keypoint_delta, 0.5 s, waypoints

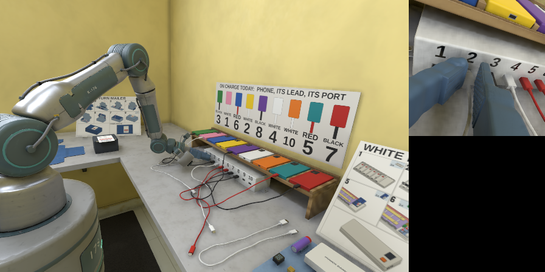R 29 383 928, 91 34 21, 27 -13 -95, 13. Base. Camera 426, 1 28 96, 100 -4 0

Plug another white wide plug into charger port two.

R509500505502498495499500505 B500500500
